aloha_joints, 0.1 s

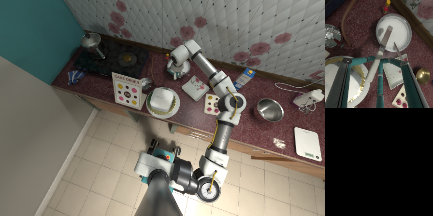R joints 109 8 -91 63 -92 84 -48, 695 100 200, 32 6 -95, 23 -97 2, 11, tips 0 -19 199, 4 8 199, -2 8 198. Torso joints 280. Base. Camera 115 15 959, 34 12 -93, 32 -95 0
[1.909, 0.143, -1.580, 1.099, -1.608, 1.467, -0.843, 0.06, 0.000, -0.019, 0.199, 0.004, 0.008, 0.199, -0.002, 0.008, 0.198, 0.280, 0.000, 0.000, 0.000]

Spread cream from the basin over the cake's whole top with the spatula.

[1.909, 0.144, -1.580, 1.100, -1.608, 1.466, -0.843, 0.42, 0.000, 0.028, 0.176, -0.044, -0.025, 0.162, 0.044, -0.025, 0.162, 0.280, 0.000, 0.000, 0.000]
